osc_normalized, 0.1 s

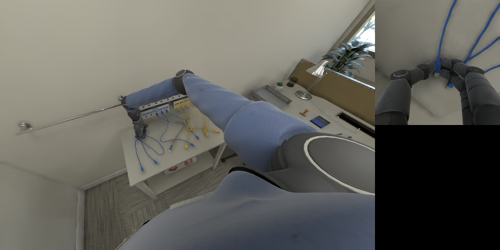R 853 23 21, 0 0 -100, -75 66 0, 11, tips 0 -17 175, 15 17 177, -15 17 177. Base. Head -27 51. Camera 127 -38 923, 56 -28 -78, -45 -89 0

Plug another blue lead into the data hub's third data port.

[0.002, 0.000, 0.032, 0.000, 0.000, 0.000, 1.00, 0.000, 0.029, -0.014, 0.000, -0.020, -0.008, 0.000, -0.022, -0.009, 0.000, 0.000, 0.000, 0.000, 0.000]
